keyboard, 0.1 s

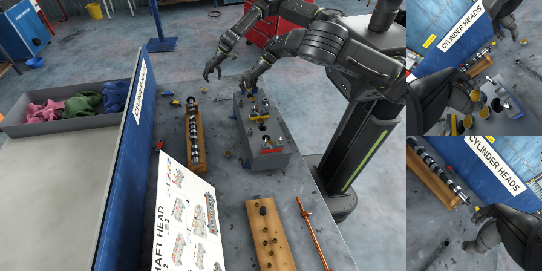R -4 632 978, 1 100 -1, -98 1 -22, 44, tips 13 11 104, 20 68 105, 5 67 105, -8 33 56, -18 32 50. L 149 593 824, -1 100 0, 99 1 17, 23, tips 13 -21 105, 20 -56 105, 5 -57 105, -8 -36 47, -18 -35 42. Base. Camera 773, -6 73 68, 100 9 0

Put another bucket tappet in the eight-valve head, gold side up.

R> a12 f15 w16 e2 L> d1 f8 x15
